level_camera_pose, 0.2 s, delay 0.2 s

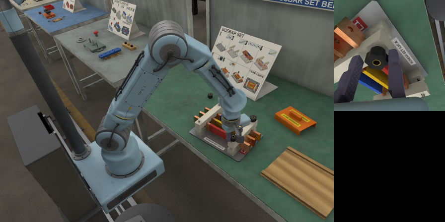R 166 719 668, 0 100 -1, -93 0 -36, 40. Camera 824, -8 63 77, 99 12 0
R541680417500600499407500464040

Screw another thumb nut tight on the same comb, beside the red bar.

R544680414500600499471499404040
